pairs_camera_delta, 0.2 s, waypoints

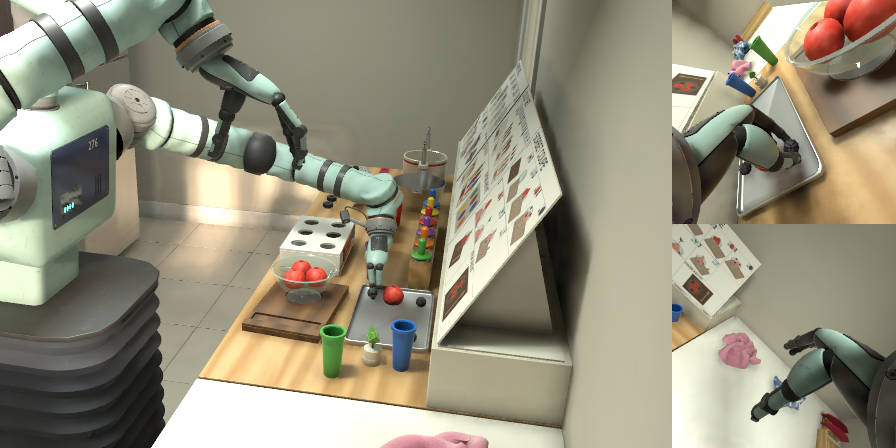R -91 -80 841, -3 93 36, 98 10 -17, 81, tips 13 -10 103, 18 89 104, 3 90 105. L 76 137 1522, -3 93 36, 1 -36 93, 9, tips 13 -25 105, 13 -55 106, 5 -37 62. Base. Camera 697, 3 -93 -36

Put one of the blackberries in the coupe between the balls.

R: position x=+0 y=+0 z=+0 rotation rx=+0.0 ry=+0.0 rz=+0.1 | L: position x=+0 y=+0 z=+0 rotation rx=+0.2 ry=+0.3 rz=+0.2 grip=-9 thumb thumb_x=+0 thumb_y=-2 thumb_z=+0 index index_x=+0 index_y=+6 index_z=+0 middle middle_x=+0 middle_y=+0 middle_z=+0 | base forward=+0 left=+0 turn_left=+0.0
